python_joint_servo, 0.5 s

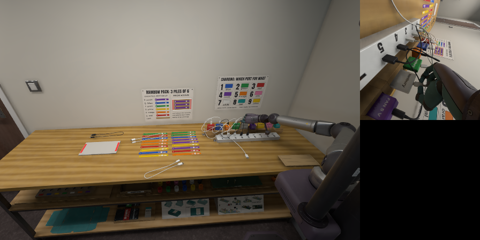R joints 43 93 77 78 126 -12 70, 759 84 118, 87 4 -49, -5 100 0, 1, tips 15 36 105, 18 59 108, 7 45 62, -10 43 56, -22 42 51. Torso joints 720. Base. Camera -382 621 823, 85 -1 -52, -1 -100 0
arm.servo_j([0.746, 1.626, 1.342, 1.367, 2.195, -0.212, 1.226])
arm.gripper.move(0.001)
arm.move_thumb(0.015, 0.036, 0.105)
arm.move_index(0.018, 0.059, 0.108)
arm.move_middle(0.007, 0.045, 0.062)
arm.move_ring(-0.010, 0.043, 0.056)
arm.move_little(-0.022, 0.042, 0.051)
torso.move(0.720)
base.move(0.000, 0.000, 0.000)

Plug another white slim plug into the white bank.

arm.servo_j([0.752, 1.652, 1.360, 1.358, 2.188, -0.230, 1.217])
arm.gripper.move(0.000)
arm.move_thumb(0.020, 0.054, 0.094)
arm.move_index(0.023, 0.040, 0.095)
arm.move_ring(-0.010, 0.042, 0.056)
